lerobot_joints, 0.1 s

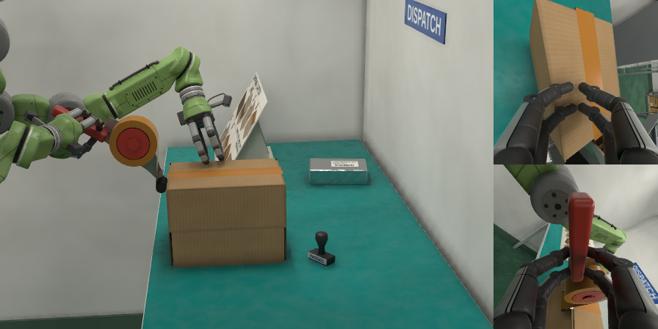R joints -27 -52 33 138 66 -63 4, 305 86 310, 42 89 -17, 50 -7 86, 15, tips 19 -13 145, 18 18 147, -18 18 146, -18 -13 145. L joints 12 -2 70 46 87 -130 130, 584 143 213, 23 -58 -78, -22 -81 54, 6, tips 18 11 147, 18 -11 147, -18 -5 144, -18 12 146. Torso joints 704. Base. Camera 482 -1531 765, 10 94 -32, 99 -12 -2
{"right_j1.pos": -26.9, "right_j2.pos": -51.5, "right_j3.pos": 33.4, "right_j4.pos": 137.6, "right_j5.pos": 65.7, "right_j6.pos": -62.6, "right_j7.pos": 4.2, "right_grip.pos": 12, "right_thumb_x.pos": 18.9, "right_thumb_y.pos": -12.7, "right_thumb_z.pos": 145.1, "right_index_x.pos": 18.4, "right_index_y.pos": 18.2, "right_index_z.pos": 146.9, "right_middle_x.pos": -18.4, "right_middle_y.pos": 17.7, "right_middle_z.pos": 146.1, "right_ring_x.pos": -18.4, "right_ring_y.pos": -13.4, "right_ring_z.pos": 145.5, "left_j1.pos": 11.7, "left_j2.pos": -1.5, "left_j3.pos": 70.0, "left_j4.pos": 46.4, "left_j5.pos": 86.5, "left_j6.pos": -130.1, "left_j7.pos": 130.0, "left_grip.pos": 5, "left_thumb_x.pos": 18.1, "left_thumb_y.pos": 11.1, "left_thumb_z.pos": 146.9, "left_index_x.pos": 18.4, "left_index_y.pos": -11.3, "left_index_z.pos": 146.9, "left_middle_x.pos": -18.4, "left_middle_y.pos": -5.1, "left_middle_z.pos": 144.1, "left_ring_x.pos": -18.4, "left_ring_y.pos": 11.6, "left_ring_z.pos": 146.4, "t1.pos": 703.9, "forward.pos": 0.0, "left.pos": 0.0, "turn_left.pos": 0.0}

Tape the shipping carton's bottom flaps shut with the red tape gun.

{"right_j1.pos": -29.5, "right_j2.pos": -51.7, "right_j3.pos": 27.0, "right_j4.pos": 137.5, "right_j5.pos": 66.5, "right_j6.pos": -48.4, "right_j7.pos": -11.6, "right_grip.pos": 0, "right_thumb_x.pos": 18.2, "right_thumb_y.pos": 14.8, "right_thumb_z.pos": 128.6, "right_index_x.pos": 17.4, "right_index_y.pos": -22.4, "right_index_z.pos": 123.4, "right_middle_x.pos": -18.4, "right_middle_y.pos": -22.8, "right_middle_z.pos": 121.7, "right_ring_x.pos": -18.4, "right_ring_y.pos": 24.9, "right_ring_z.pos": 120.1, "left_j1.pos": 11.6, "left_j2.pos": -1.7, "left_j3.pos": 69.0, "left_j4.pos": 46.8, "left_j5.pos": 85.8, "left_j6.pos": -129.4, "left_j7.pos": 129.1, "left_grip.pos": 5, "left_thumb_x.pos": 18.1, "left_thumb_y.pos": 11.3, "left_thumb_z.pos": 147.0, "left_index_x.pos": 18.4, "left_index_y.pos": -11.5, "left_index_z.pos": 146.9, "left_middle_x.pos": -18.4, "left_middle_y.pos": -35.7, "left_middle_z.pos": 152.1, "left_ring_x.pos": -18.4, "left_ring_y.pos": 11.3, "left_ring_z.pos": 146.5, "t1.pos": 703.3, "forward.pos": 0.0, "left.pos": 0.1, "turn_left.pos": 0.0}
